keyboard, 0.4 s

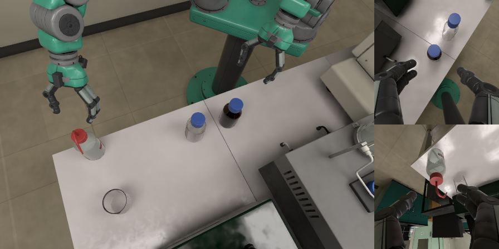R -266 578 272, -9 87 -49, 98 0 -18, 80, tips 0 -49 146, 12 48 146, -12 48 146. L 252 562 430, -24 91 -34, -81 0 58, 79, tips 0 49 145, 12 -47 146, -12 -48 146. Camera 815, 7 92 39, 100 -7 0

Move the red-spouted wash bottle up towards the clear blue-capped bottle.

R> a3 f46 s21 x11 thumb 0 3 0 index 0 -2 0 middle 0 -2 0
